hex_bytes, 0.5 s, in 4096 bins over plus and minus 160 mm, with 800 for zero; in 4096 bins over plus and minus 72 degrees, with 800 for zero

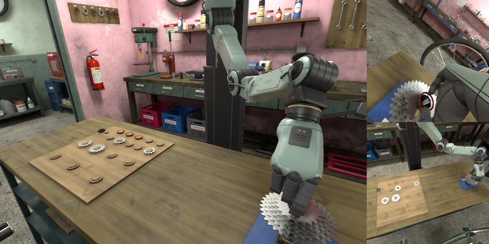R 215 313 320, 1 100 7, -53 7 -85, 20, tips 22 29 129, 23 83 131, 8 52 82, -14 50 72. Base. Camera 450, -2 37 93, 100 5 0

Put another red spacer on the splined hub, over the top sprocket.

8067E082F7E57FE801DD3800800800800800800800800800800800800800800800
